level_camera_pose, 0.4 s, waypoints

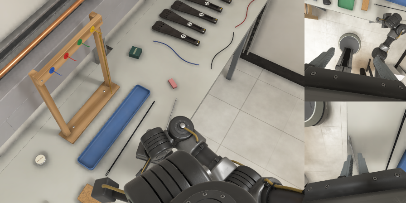R -4 1041 372, -5 99 9, -96 -8 28, 15. L 17 523 76, 0 100 0, 54 0 84, 110. Camera 1079, 0 86 51, 100 1 0
R499760343495599509404492528015 L504631269500600500554500584110

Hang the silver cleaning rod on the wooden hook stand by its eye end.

R499762341500600500405500532015
